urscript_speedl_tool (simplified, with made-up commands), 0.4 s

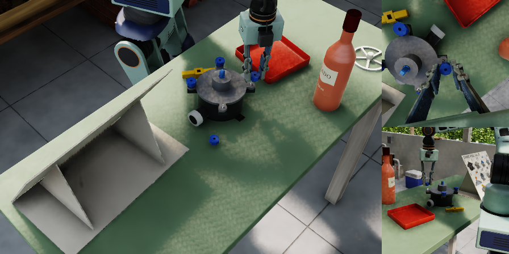R 169 863 917, 1 100 0, 98 -1 19, 25. Camera 992, 0 77 64, 100 0 0

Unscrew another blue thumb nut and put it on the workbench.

speedl(in_tool([-0.063, 0.024, 0.013, -0.01, 0.00, 1.78]), a=5)
rq_move(219)
